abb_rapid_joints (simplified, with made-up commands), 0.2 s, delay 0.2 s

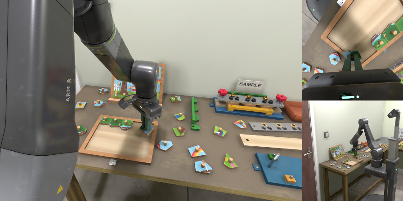R joints 5 39 101 0 40 -143, 479 -103 866, 0 0 -100, 66 75 0, 10. Torso joints 449. Base. Camera 27 -186 1331, 79 12 -60, 16 -99 2
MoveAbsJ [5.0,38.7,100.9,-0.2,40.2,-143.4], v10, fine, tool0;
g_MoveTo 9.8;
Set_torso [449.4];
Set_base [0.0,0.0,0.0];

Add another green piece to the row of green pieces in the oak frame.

MoveAbsJ [-0.7,42.5,95.3,-0.1,41.9,-152.5], v150, fine, tool0;
g_MoveTo 0.0;
Set_base [-0.1,-0.2,0.0];
